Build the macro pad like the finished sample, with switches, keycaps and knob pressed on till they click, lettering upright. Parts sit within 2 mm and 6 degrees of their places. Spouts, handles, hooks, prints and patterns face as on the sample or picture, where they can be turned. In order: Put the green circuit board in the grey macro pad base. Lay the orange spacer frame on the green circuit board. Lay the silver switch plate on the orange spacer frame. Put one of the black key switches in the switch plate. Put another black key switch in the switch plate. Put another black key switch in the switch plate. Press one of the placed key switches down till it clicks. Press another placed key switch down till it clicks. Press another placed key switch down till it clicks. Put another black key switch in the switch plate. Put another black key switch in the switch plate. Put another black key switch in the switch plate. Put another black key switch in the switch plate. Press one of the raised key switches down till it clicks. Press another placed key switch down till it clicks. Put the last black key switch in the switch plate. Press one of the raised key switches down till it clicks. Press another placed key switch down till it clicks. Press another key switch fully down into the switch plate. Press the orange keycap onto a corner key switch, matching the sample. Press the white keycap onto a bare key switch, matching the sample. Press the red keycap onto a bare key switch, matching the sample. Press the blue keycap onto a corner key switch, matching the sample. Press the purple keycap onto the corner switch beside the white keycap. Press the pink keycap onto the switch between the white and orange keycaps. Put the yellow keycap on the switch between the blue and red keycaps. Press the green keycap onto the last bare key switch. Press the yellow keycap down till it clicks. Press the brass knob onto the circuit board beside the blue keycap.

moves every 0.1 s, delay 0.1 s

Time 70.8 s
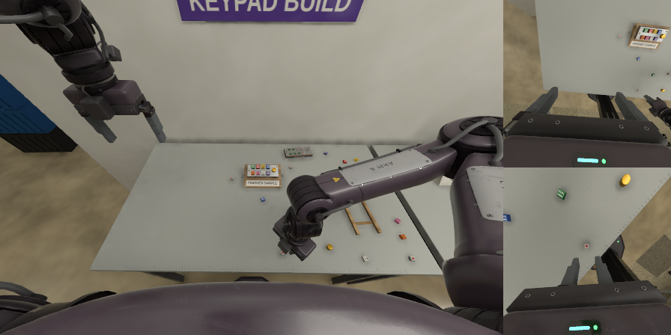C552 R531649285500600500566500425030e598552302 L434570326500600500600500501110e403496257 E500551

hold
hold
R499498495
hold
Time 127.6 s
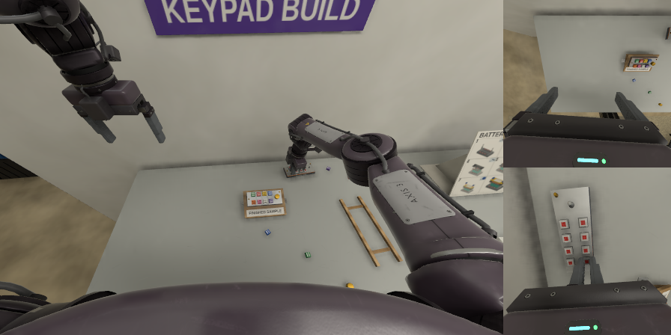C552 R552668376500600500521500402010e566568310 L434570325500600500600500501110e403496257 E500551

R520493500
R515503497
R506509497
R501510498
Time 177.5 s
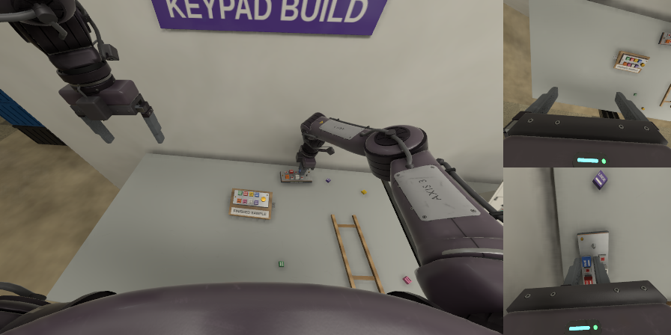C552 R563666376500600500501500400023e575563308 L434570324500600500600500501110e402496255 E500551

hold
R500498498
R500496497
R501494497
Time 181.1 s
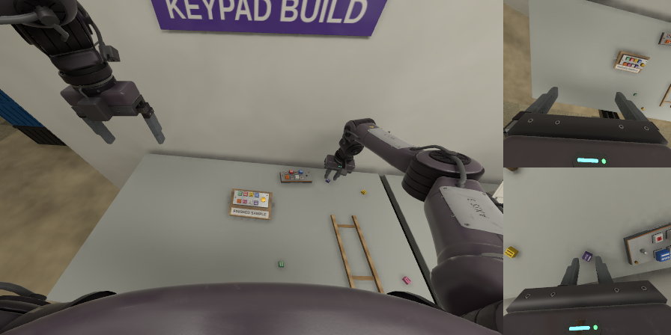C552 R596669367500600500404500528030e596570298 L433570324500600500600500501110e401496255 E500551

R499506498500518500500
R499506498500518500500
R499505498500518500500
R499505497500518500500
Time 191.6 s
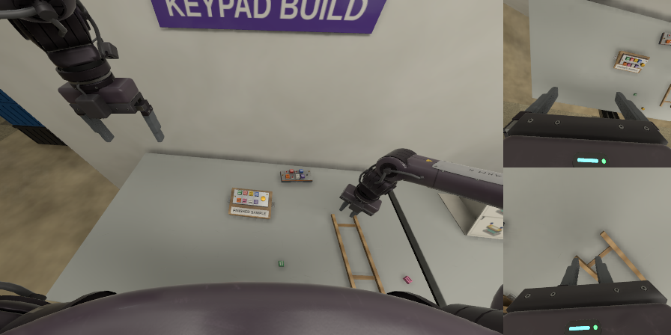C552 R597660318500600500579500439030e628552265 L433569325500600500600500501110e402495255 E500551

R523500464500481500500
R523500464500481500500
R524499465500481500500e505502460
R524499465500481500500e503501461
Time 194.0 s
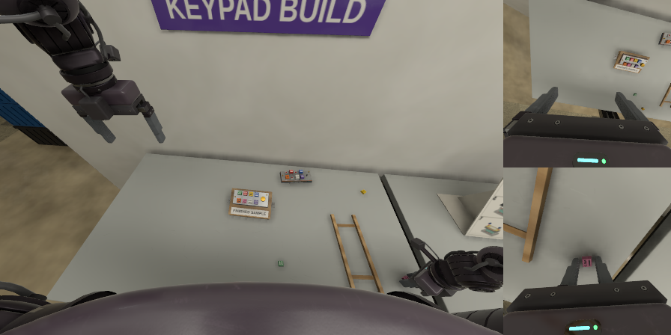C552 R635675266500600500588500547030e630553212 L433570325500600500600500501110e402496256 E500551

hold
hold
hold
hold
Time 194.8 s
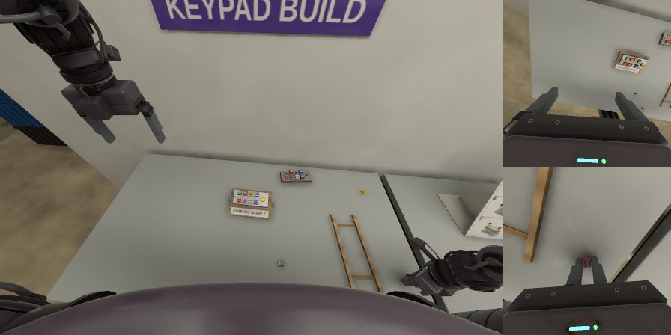C552 R635674266500600500589501545017e630553212 L433570325500600500600500501110e401496256 E500551

R490473510500514500500
R483472519500518499500e500505498
R475479529500519500500e505508513
R470489535500518500500e510506529
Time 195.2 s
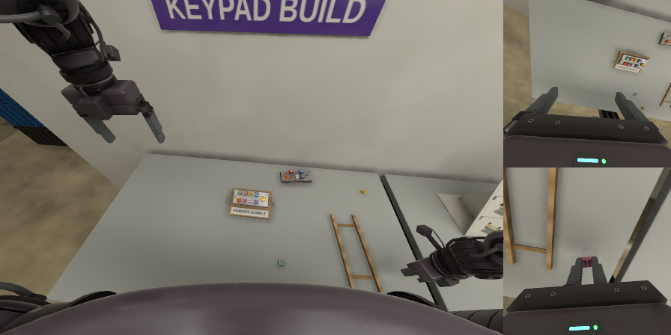C552 R630662273500600500597500523017e629553209 L433570325500600500600500501110e402496257 E500551

R469496537500518500500e511504539
R469499537500519500500e510503544
R469499537500519500500
R468499536500519500500
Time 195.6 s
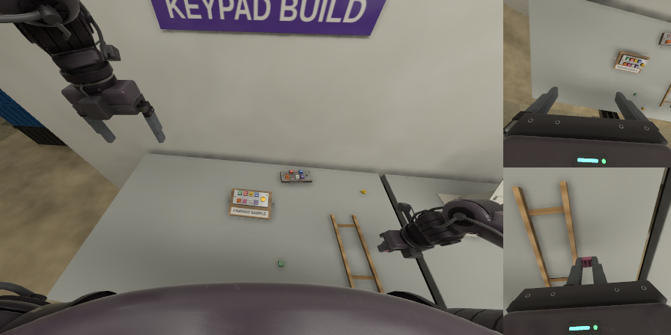C552 R616661289500600500600500495017e633555224 L433570325500600500600500501110e402496256 E500551

R468498536500520500500
R468498537500519500500
R468499537500519500500
R468499537501519500500e488497553
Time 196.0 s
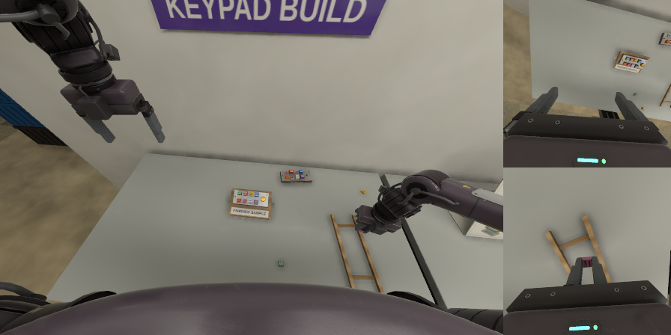C552 R602660306500600500594500466017e633555246 L433570325500600500600500501110e402496256 E500551

R468499537501519500500
R469499537501519500500
R469499536500519500500
R469498537500519500500
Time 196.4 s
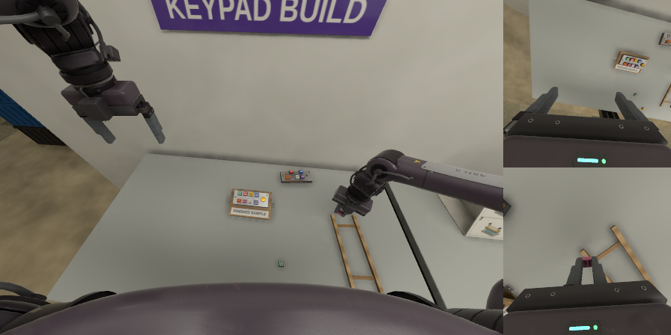C552 R588661322500600500580500441017e627554268 L433570325500600500600500501110e402496256 E500551

R469499537500519500500
R469499536501519500500
R469499536501519500500e469504535
R469499537500519500500e464503535
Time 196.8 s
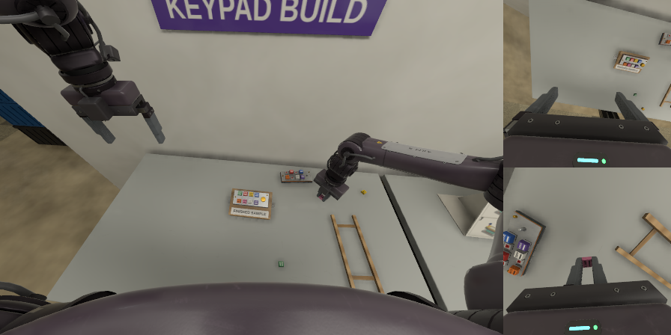C552 R574661339500600500560500420017e616557284 L433570325500600500600500501110e402496255 E500551

R469498537500519500500
R469499536501519500500
R470500535501518500500
R472501533500518500500
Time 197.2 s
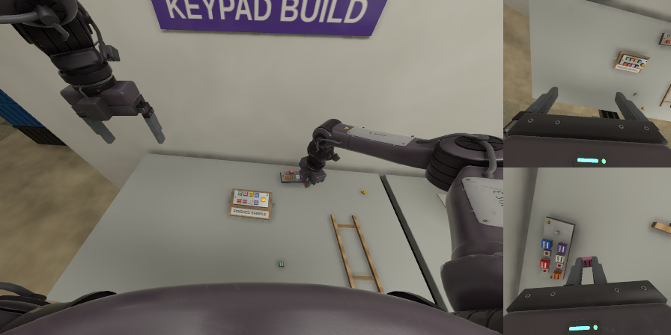C552 R560661356500600500534500406017e600559298 L434570325500600500600500501110e402496255 E500551

R477503527500519500500
R483505520501518500500
R491508511501514500500
R497509503501509500500
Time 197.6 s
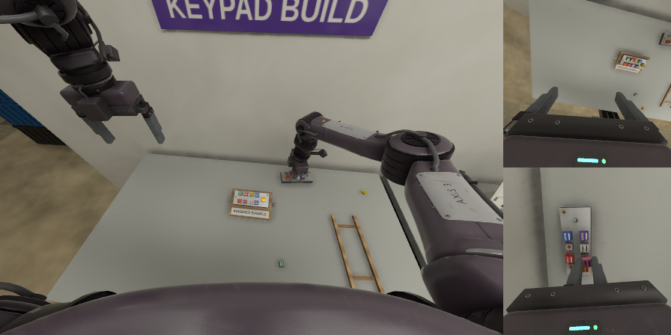C552 R551663367500600500507500400017e584564305 L434570324500600500600500501110e402496255 E500551

hold
R502501499
R501499499500500500500
hold
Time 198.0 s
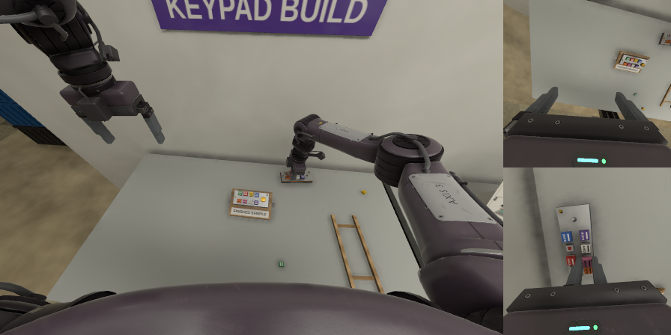C552 R551665367500600500501500400017e581566306 L434570324500600500600500501110e402496255 E500551

R501499499
R502501499
R502503498500499500500
R502503497
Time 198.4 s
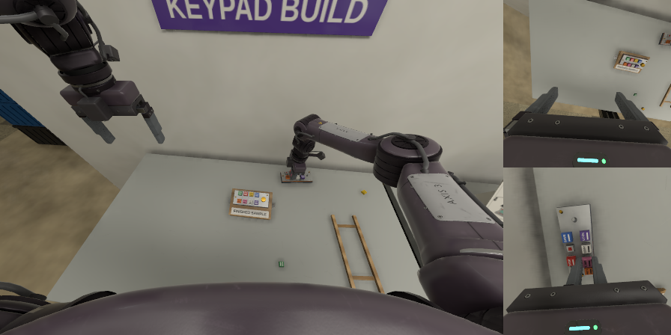C552 R551666368500600500502500400017e581566306 L434570324500600500600500501110e402496255 E500551

R501502498
R500503498
R500504498
R501506498
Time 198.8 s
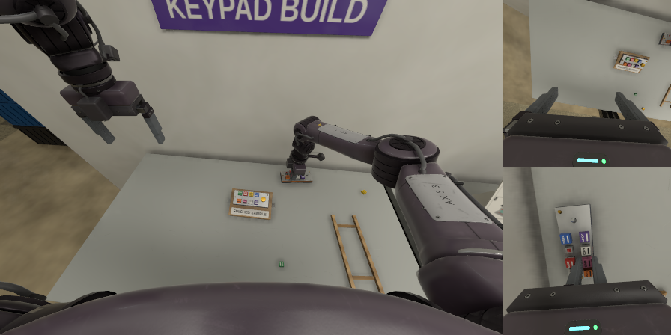C552 R551668367500600500502500400017e580567306 L434570324500600500600500501110e402496255 E500551

R501508499
R501511498
R501512498
R501513498
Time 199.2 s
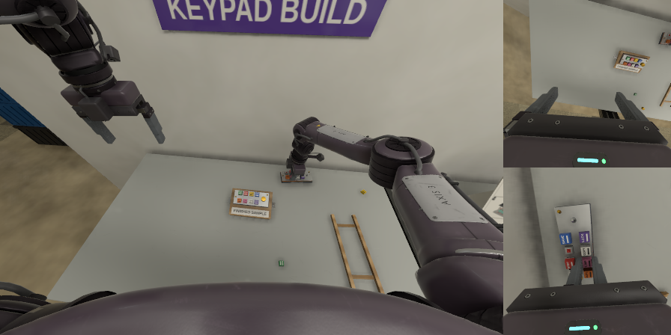C552 R551668369500600501502501400017e579568308 L434570325500600500600500501110e402496257 E500551

R501510498
R501502498
R501495498
R501494498
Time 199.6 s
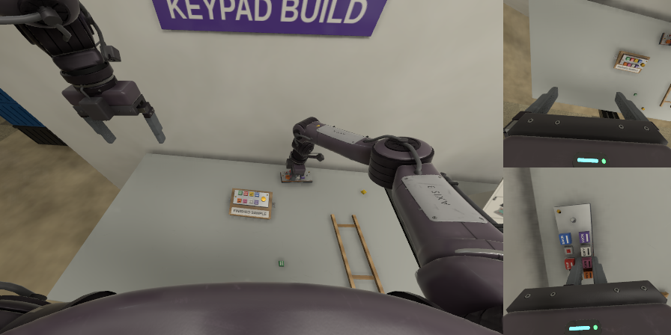C552 R551668368500600500502500400017e579568306 L434570325500600499600500501110e402496256 E500551

hold
hold
hold
hold
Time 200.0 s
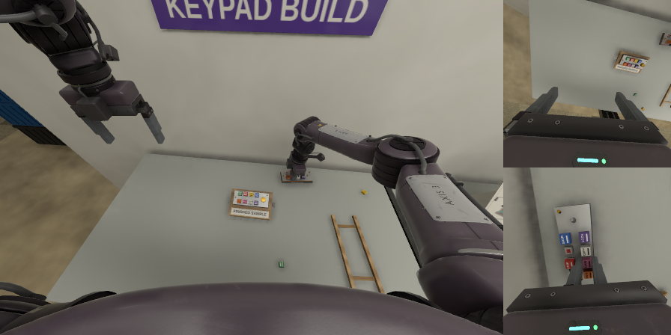C552 R551668367500600500502500400017e580567306 L434570324500600500600500501110e402496254 E500551

hold
R500497499501500500510
R501497499501500499506
hold
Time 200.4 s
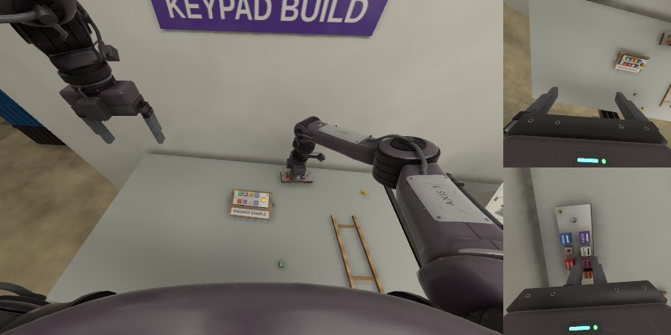C552 R551668367499600500502500400017e580567305 L434570324500600500600500501110e402496254 E500551

hold
R500497498500501500500
R501489498500504500500
R506482497500508500507
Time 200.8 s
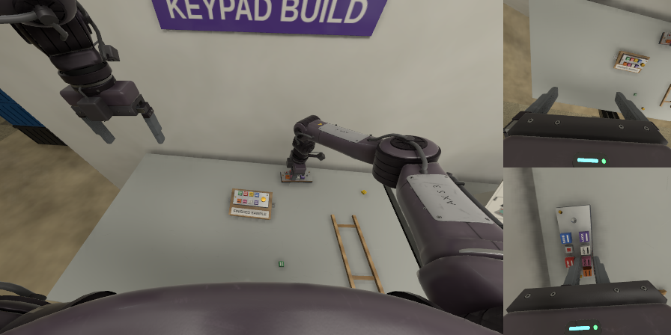C552 R551666368500600500501500400023e580567306 L434570324500600500600500501110e402496255 E500551

R525486493500513500500
R542493489500517501500
R552497487500518501500
R553499487500517500500e528497486
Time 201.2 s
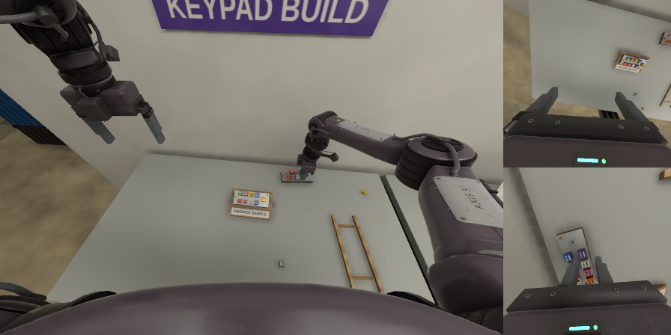C552 R564661365500600500479500402030e591564302 L434570324500600500600500501110e402496255 E500551

R553500488499517500500
R552499489500518500500
R551499488500518500500
R552499488500517500500
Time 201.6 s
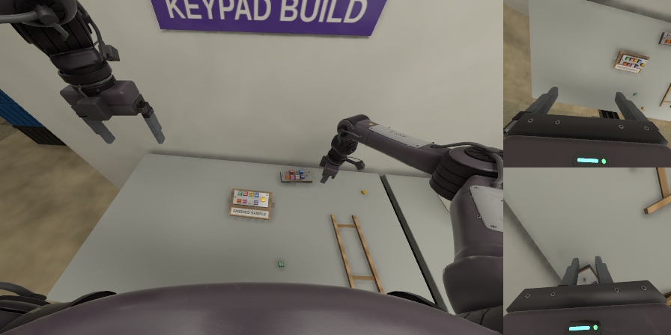C552 R587661361500600500454500411030e604563295 L433570324500600500600500501110e401496255 E500551

R552500488500517500500
R552500487500518500500
R552499488500518500500
R551500488500517500500
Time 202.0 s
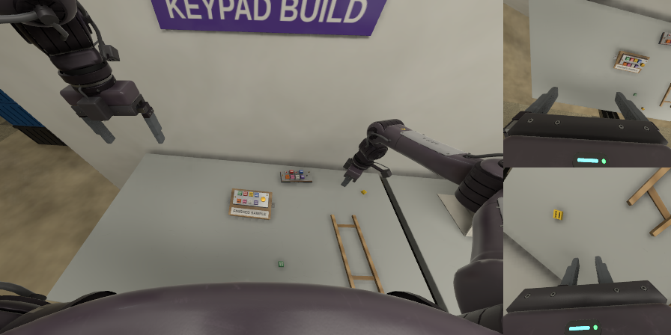C552 R611661356499600500431500427030e612564287 L433570324500600500600500501110e401496255 E500551

R549505488500517499500
R544512489500517499500
R529520493500514500500
R513526496500509500500
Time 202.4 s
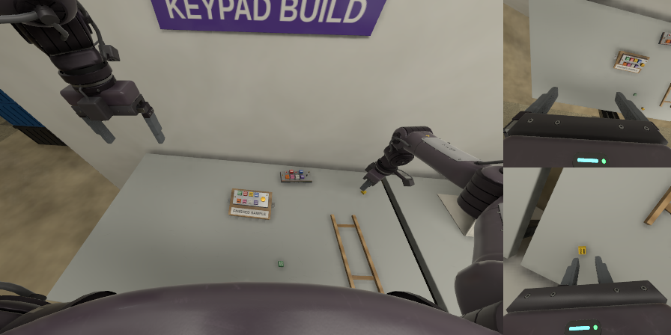C552 R632665352500600500415500448030e613566285 L433570325500600500600500501110e401496255 E500551

R502523498500504499500
R499515499
R499507499
hold
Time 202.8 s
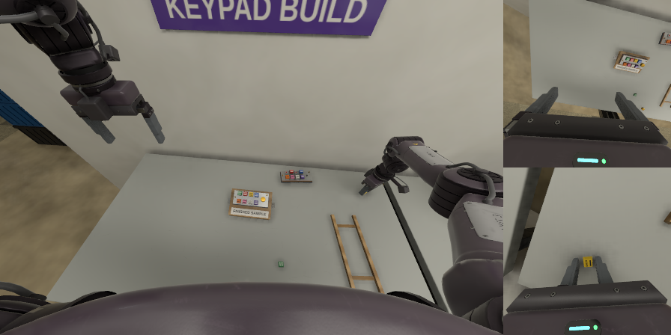C552 R634675352500600500412500453030e607573289 L433570325500600500600500501110e401496255 E500551

hold
hold
hold
hold
R497498498
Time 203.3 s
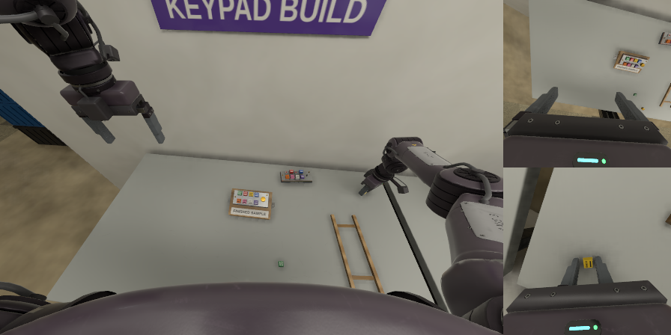C552 R634675352500600500412500452030e606573290 L433570325500600500600500501110e401496255 E500551

R496498498
hold
hold
hold
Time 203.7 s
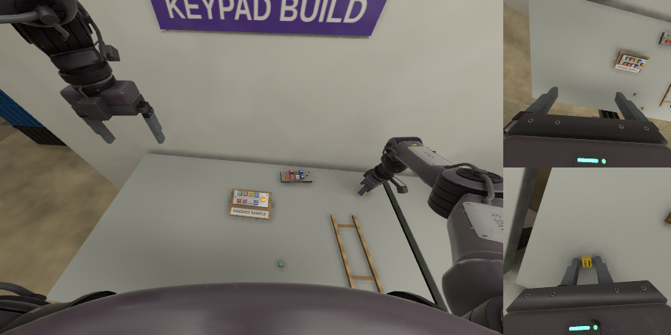C552 R633675352500600500412500452030e607573290 L433570325500600500600500501110e401496255 E500551

R499498497
R499498497500499500470
R499498497
hold
hold
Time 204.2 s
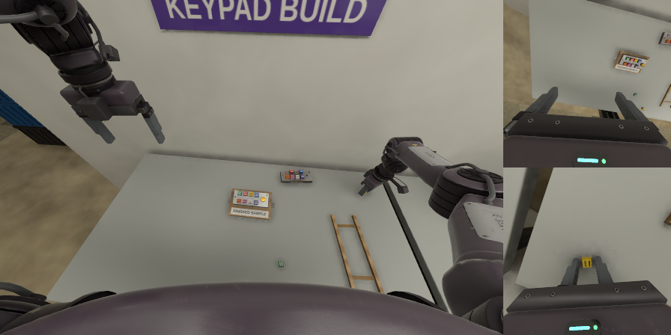C552 R633675352500600500413500452030e607573289 L433570325500600500600500501110e401496255 E500551

hold
hold
R498497498
R498489498500497500500
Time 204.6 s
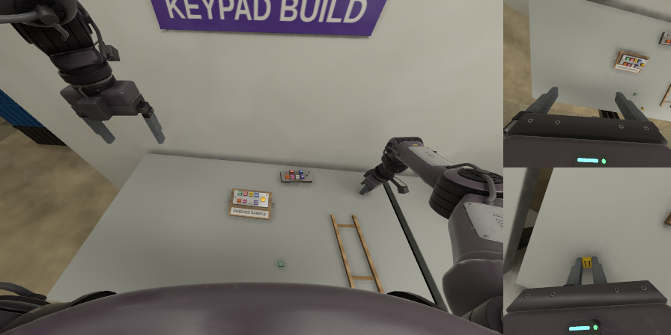C552 R633674352500600500413500452017e607573289 L433570325500600500600500501110e401496255 E500551

R496480498500493500500e510484495
R486473501500489500500
R474470505500486500500
R463477510500484500500
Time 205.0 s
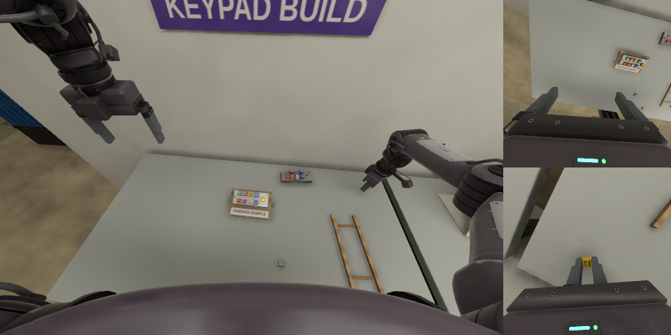C552 R629665353500600500419500441017e612566287 L433570324500600500600500501110e401496255 E500551

R455487513500484500500
R451494515500485500500
R451498515500485500500
R452499514500484500500
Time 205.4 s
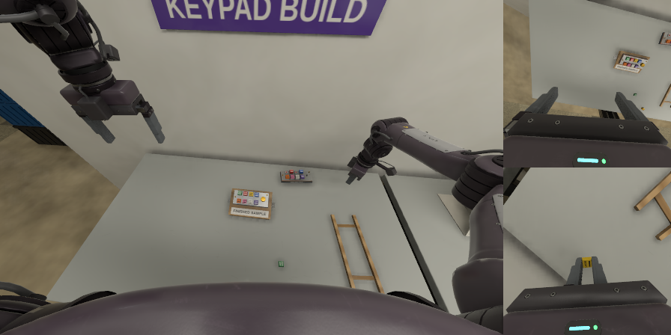C552 R610660359500600500436500423017e611563289 L433570325500600500600500501110e402496255 E500551

R452499514500484500500
R452499513500485500500
R452499514501485500500
R452498514501485500500
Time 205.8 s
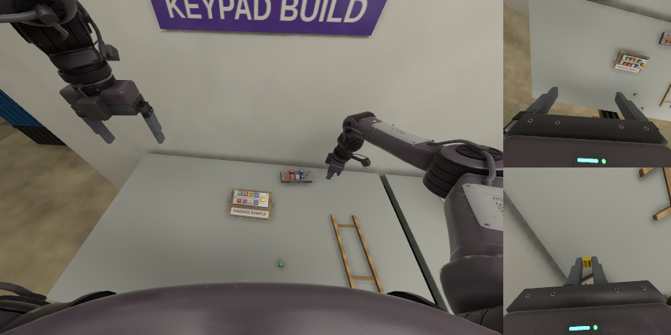C552 R589661365500600500457500410017e601564296 L433570324500600500600500501110e402496255 E500551

R453499514500485500500
R454500514500484500500
R455501513500484500500
R462502510500485500500
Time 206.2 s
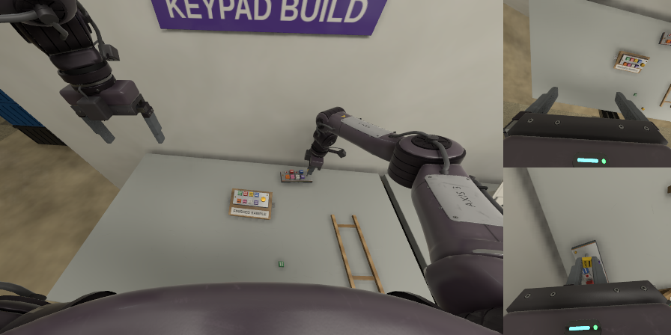C552 R568661372500600500480500402017e587565304 L434570324500600500600500501110e402496255 E500551

R470504507500485500500
R483508504501488500500
R493510500501492500500
R499507498500495501500
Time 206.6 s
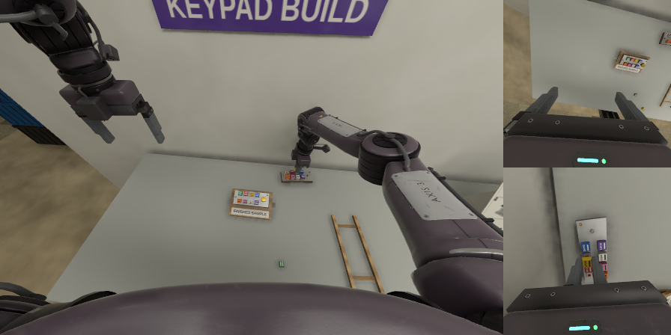C552 R557664376501600500500500400017e573567308 L434570324500600500600500501110e402496255 E500551

hold
hold
hold
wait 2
R502499496
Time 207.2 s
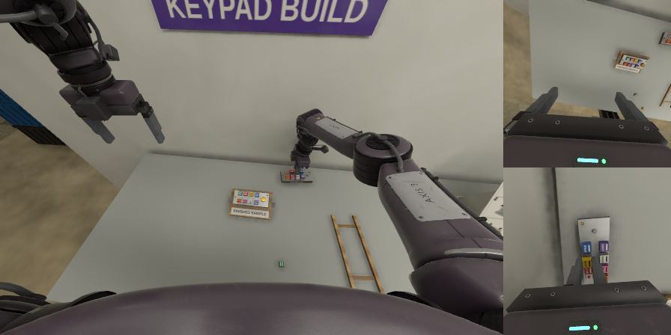C552 R556665376500600500503500400017e570568308 L434570324500600500600500501110e402496255 E500551

R503499496
hold
hold
hold
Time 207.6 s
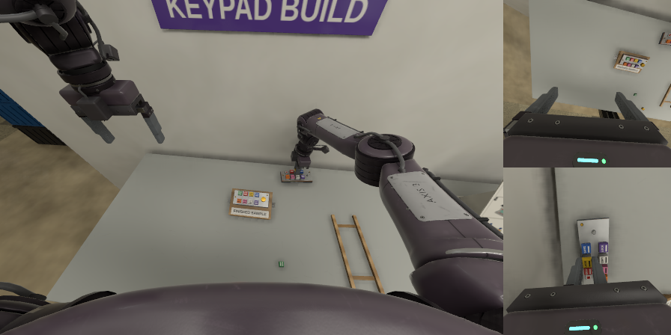C552 R557665376500600500503500400017e571568308 L434570324500600500600500501110e402496255 E500551

R501500497500501500500
R501502497500502500500
R501502497
R500502497
R500503497
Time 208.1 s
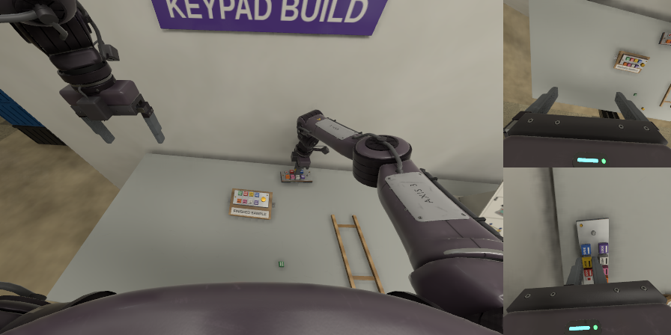C552 R557666376500600500501500400017e570569308 L434570324500600500600500501110e402496255 E500551

R501503496
R501504497
R501507497
R501510497
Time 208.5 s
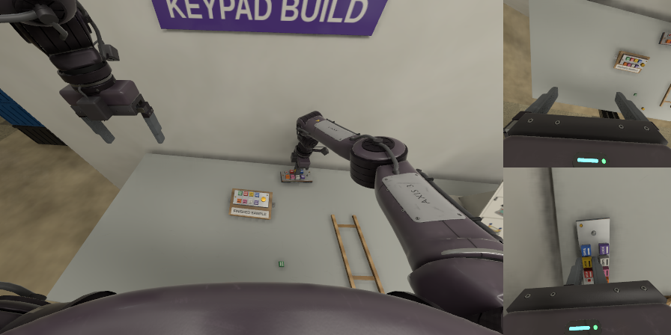C552 R557667376500600500501500400017e569570308 L434570324500600500600500501110e402496255 E500551

R501513497e491506499
R501514497500500500500e495505499
R501511496e498506499
R501503496
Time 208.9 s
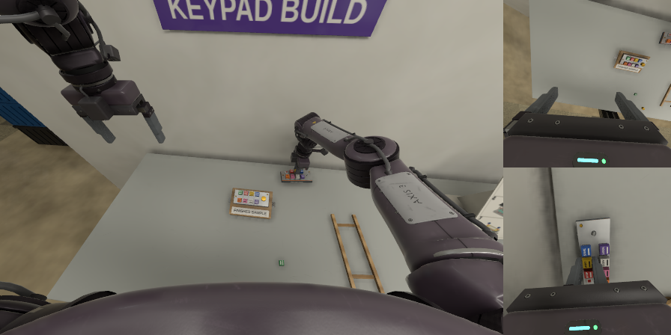C552 R558668378500600500500500400018e567570310 L434570325500600500600500501110e403496257 E500551

R501496496
R501495497
hold
hold
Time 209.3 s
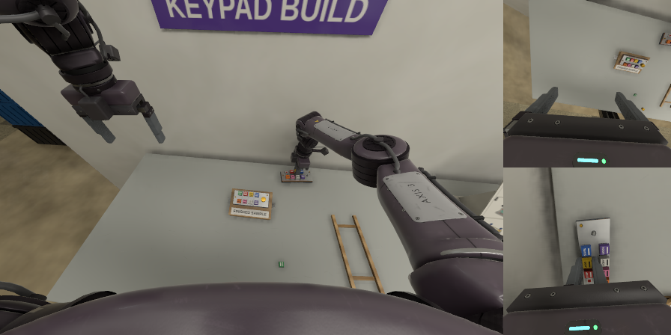C552 R557668375500600499501499400017e569568307 L433570325500600499600500501110e402496255 E500551

hold
R500500496
R501502497500500500510
R501501497500500500506
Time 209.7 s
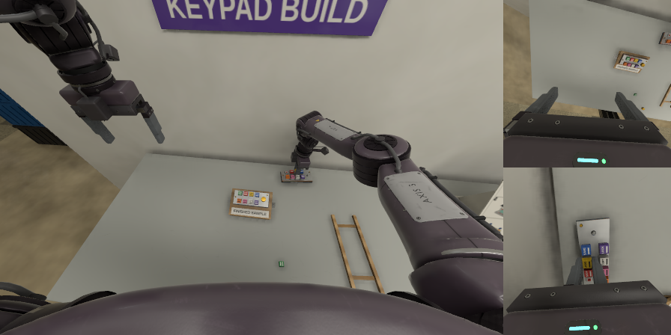C552 R557667376500600500501500400017e570568308 L434570324500600500600500501110e402496255 E500551

hold
hold
hold
hold
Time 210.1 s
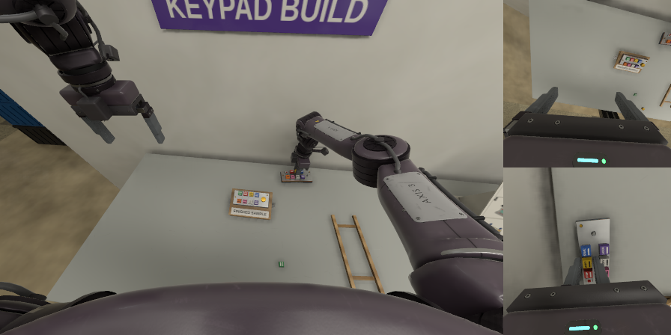C552 R557668376500600500501500400023e570569308 L434570324500600500600500501110e402496255 E500551

R500498497
R500492497
R500485495
R498484484500497500500
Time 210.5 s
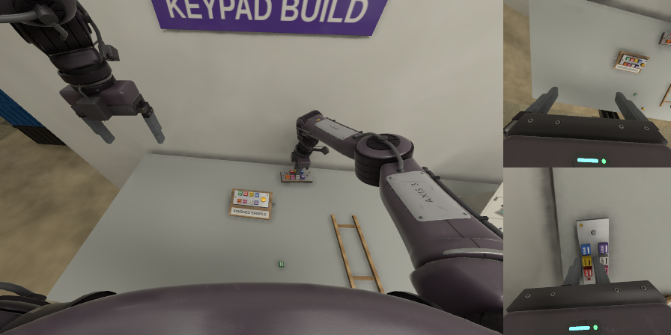C552 R557665376500600500501500400023e571568308 L434570324500600500600500501110e402496255 E500551

R494487473500492500507
R491491464500487500500
R489496458500484500500
R488499455500482500500
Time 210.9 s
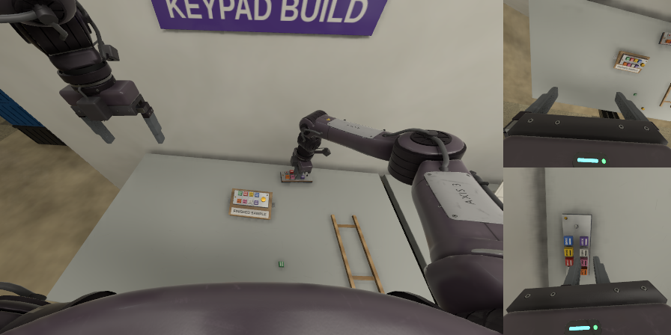C552 R554661364500600500515500401023e586562305 L434570324500600500600500501110e402496255 E500551

R487500455500481500500
R487500456499481500500e515496492
R487500456499482500500e514495492
R487499457500482501500e512497493
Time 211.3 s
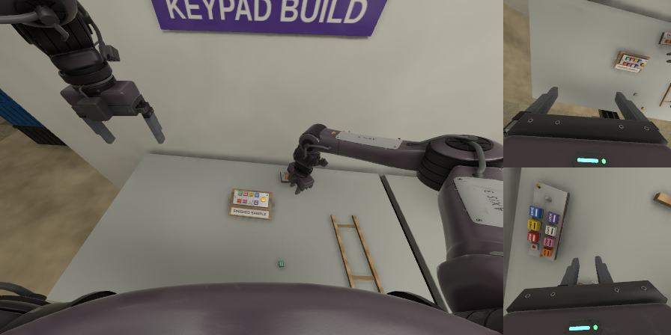C552 R548661344501600500543500410030e597561299 L434570325500600500600500501110e402496255 E500551

R488499456499482501500
R488499456499482500500
R488500456500481500500
R488500457500481500500
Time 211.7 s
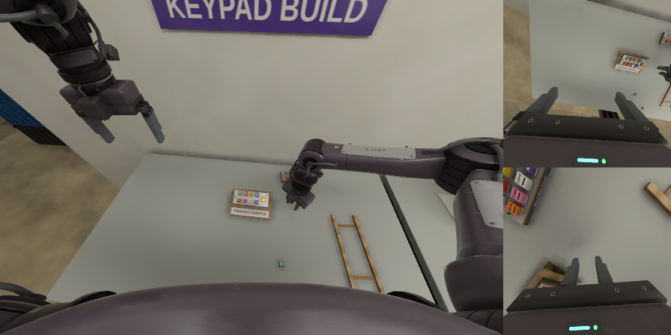C552 R543660325500600500566500425030e603559296 L433570325500600500600500501110e402496255 E500551

R488500457500482500500
R488500456500482500500e499500501
R488500456500482500500
R487500457499482500500
